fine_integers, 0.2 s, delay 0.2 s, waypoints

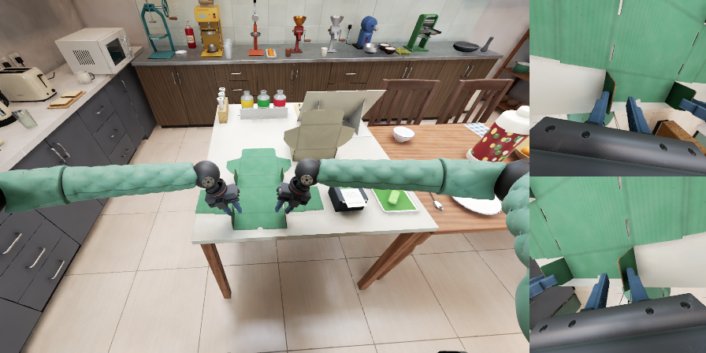R 632 -90 72, 0 34 -94, 0 -94 -34, 32. L 632 94 71, 0 -34 -94, -1 -94 34, 32. Base. Head -2 45. Camera 145 -3 745, 70 -3 -71, -4 -100 0
63158,-9034,7176,-27918,47,16,3238,63233,9446,7126,27999,-95,-48,3173,0,0,0,-373,7820

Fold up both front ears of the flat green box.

63238,-5041,4037,-27904,50,5,3212,63168,5407,3944,28055,-90,-9,3153,-24,8,7,-396,7810
